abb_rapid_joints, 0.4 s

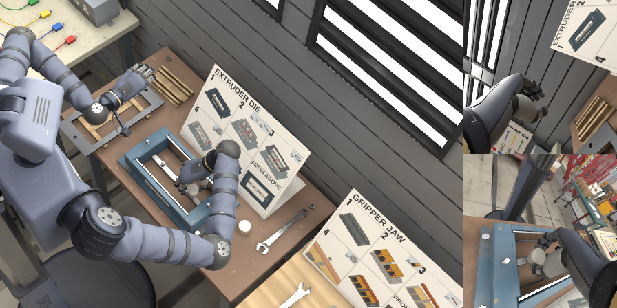R joints 48 31 -60 87 91 -98 -98, 428 -110 920, 0 -1 -100, -83 56 0, 33, tips 15 22 125, 24 70 126, 6 70 126, -10 40 65, -22 39 59. L joints 60 53 -101 129 -34 -92 75, 520 235 1051, 71 41 -58, -69 26 -67, 20, tips 15 -29 124, 21 -64 125, 4 -64 125, -12 -65 121, -28 -66 109. Torso joints 800. Base. Camera -118 -780 2677, 36 34 -87, 76 -65 6
T_ROB_R: MoveAbsJ [47.8,30.8,-60.0,86.6,91.5,-97.9,-97.6], vmax, fine, tool0;
T_ROB_R: g_MoveTo 32.9;
T_ROB_R: Set_thumb [14.6,21.9,124.5];
T_ROB_R: Set_index [23.6,69.7,125.7];
T_ROB_R: Set_middle [6.3,69.8,125.5];
T_ROB_R: Set_ring [-9.7,40.3,65.2];
T_ROB_R: Set_little [-21.5,38.9,59.3];
T_ROB_L: MoveAbsJ [60.0,52.7,-101.2,129.0,-33.6,-91.7,75.4], vmax, fine, tool0;
T_ROB_L: g_MoveTo 20.1;
T_ROB_L: Set_thumb [15.0,-29.1,124.3];
T_ROB_L: Set_index [20.8,-64.3,125.3];
T_ROB_L: Set_middle [3.8,-64.2,125.0];
T_ROB_L: Set_ring [-12.3,-64.9,121.3];
T_ROB_L: Set_little [-28.1,-66.4,109.4];
Set_torso [799.9];
Set_base [0.0,0.0,0.0];

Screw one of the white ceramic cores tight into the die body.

T_ROB_R: MoveAbsJ [34.2,42.3,-49.8,103.6,81.9,-71.3,-53.4], vmax, fine, tool0;
T_ROB_R: g_MoveTo 16.0;
T_ROB_R: Set_thumb [16.5,37.7,120.5];
T_ROB_R: Set_index [22.6,61.0,123.4];
T_ROB_R: Set_middle [6.3,62.0,122.9];
T_ROB_R: Set_ring [-9.7,40.2,61.0];
T_ROB_R: Set_little [-20.0,39.0,54.4];
T_ROB_L: MoveAbsJ [60.0,52.8,-101.2,129.0,-33.6,-91.6,75.5], vmax, fine, tool0;
T_ROB_L: g_MoveTo 19.8;
T_ROB_L: Set_thumb [15.1,-29.1,124.3];
T_ROB_L: Set_ring [-12.4,-64.5,121.4];
T_ROB_L: Set_little [-28.0,-66.5,109.4];
Set_base [0.1,0.0,0.0];
